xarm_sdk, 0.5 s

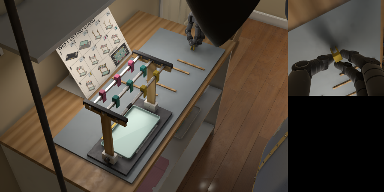R 680 -714 61, -5 30 -95, -82 53 21, 6, tips 0 -16 176, 15 18 178, -15 6 176. Base. Camera 248 908 1318, 29 -64 -71, -91 -41 0
arm.set_servo_cartesian([680.4, -714.4, 61.4, 167.4, 12.8, -125.9])
arm.set_gripper_position(31)
arm.move_thumb(0.0, -15.9, 175.9)
arm.move_index(15.2, 18.3, 178.2)
arm.move_middle(-15.2, 5.9, 175.8)
base.move(0.0, 0.0, 0.0)

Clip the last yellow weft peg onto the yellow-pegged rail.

arm.set_servo_cartesian([686.3, -695.2, 104.8, 174.1, 14.7, -116.8])
arm.set_gripper_position(0)
arm.move_thumb(0.0, -10.9, 173.9)
arm.move_index(15.2, 8.9, 175.3)
arm.move_middle(-15.2, 4.9, 175.8)
